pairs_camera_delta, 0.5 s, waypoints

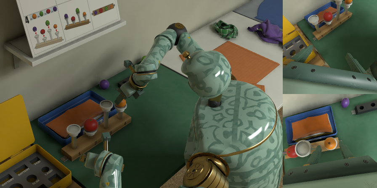R -72 16 1671, -43 47 77, 66 -42 62, 58. L -141 229 1402, -23 10 97, 94 27 19, 110. Base. Camera 1172, 7 -79 -60

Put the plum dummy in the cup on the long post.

R: position x=+9 y=-14 z=-19 rotation rx=+0.3 ry=-0.2 rz=-0.1 | L: position x=+0 y=+0 z=+0 grip=+1 | base forward=+0 left=+0 turn_left=+0.0
